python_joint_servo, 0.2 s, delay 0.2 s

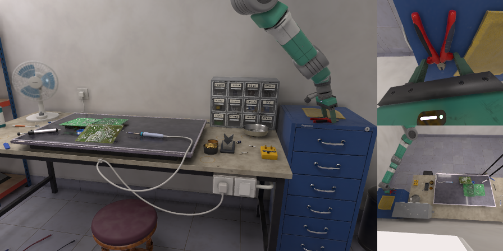R joints 58 50 -64 46 27 -68 -119, 509 -417 857, 10 -32 -94, 95 30 0, 64. Torso joints 307. Base. Camera -913 -11 1236, 92 22 -31, 24 -97 0
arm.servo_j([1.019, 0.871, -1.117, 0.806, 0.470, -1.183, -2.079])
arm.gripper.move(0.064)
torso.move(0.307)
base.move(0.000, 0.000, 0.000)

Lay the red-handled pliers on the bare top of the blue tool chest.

arm.servo_j([1.017, 0.871, -1.116, 0.801, 0.470, -1.180, -2.079])
arm.gripper.move(0.079)
